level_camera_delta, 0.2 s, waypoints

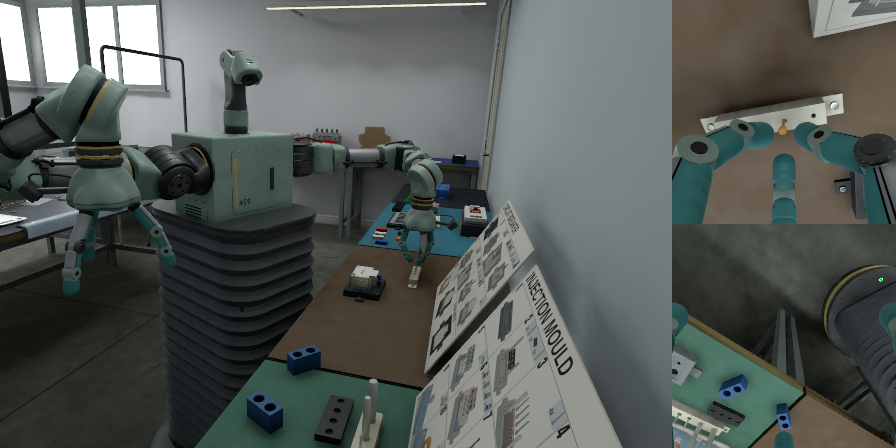R -331 244 618, 0 100 0, 16 0 99, 142, tips 0 -82 147, 71 41 147, -71 41 147. L 247 417 1176, 0 100 0, 5 0 -100, 19, tips 0 17 146, 15 -9 146, -15 -9 147. Base. Camera 485, 1 26 96, 100 -4 0

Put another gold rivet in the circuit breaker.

R500500500 L499502500500500500501t500500500i500500500m500500500 B500500500
